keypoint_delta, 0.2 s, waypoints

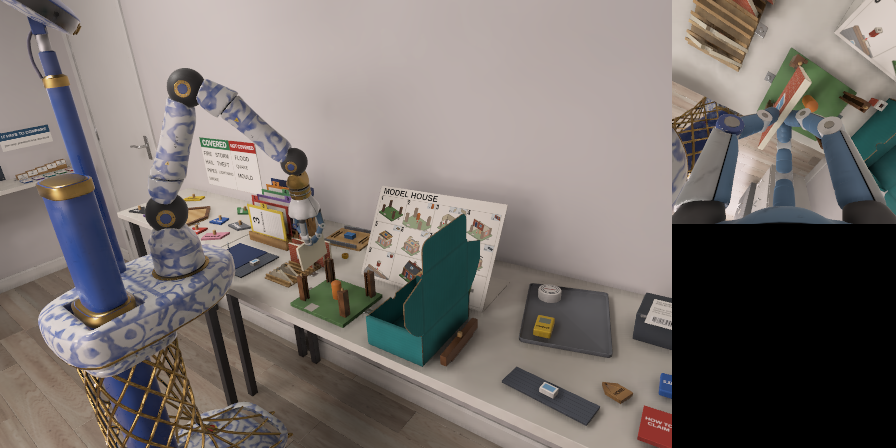R -133 557 1249, 5 99 13, 76 5 -65, 4, tips 0 -14 146, 7 4 145, -7 4 144. Base. Camera 1548, -4 38 92, 99 10 0

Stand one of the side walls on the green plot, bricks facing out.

R499507501505501498498500504t500516491i497489495m502490496 B500500500
